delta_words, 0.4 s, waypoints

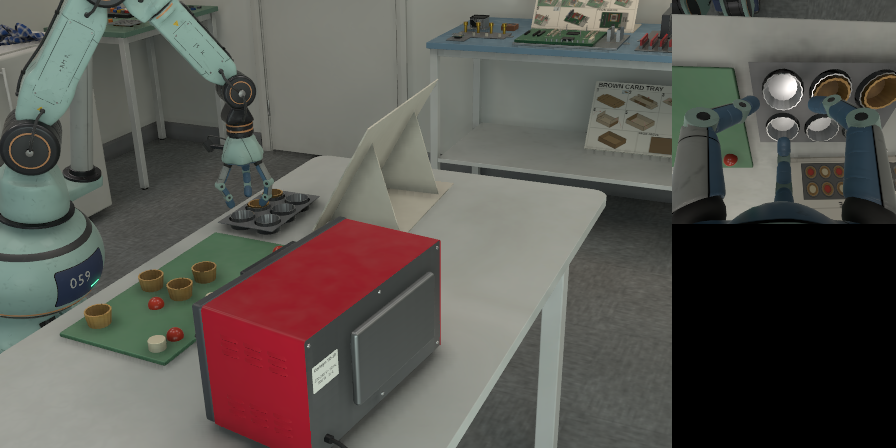R -235 700 1795, 1 100 1, 83 -1 55, 63, tips 0 -40 147, 34 20 146, -34 20 146. Base. Camera 1520, -2 40 92, 100 5 0

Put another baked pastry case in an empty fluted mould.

R left 35 near 158 tipaway 0 open 1t500500500i500500500m500500500 B500500500
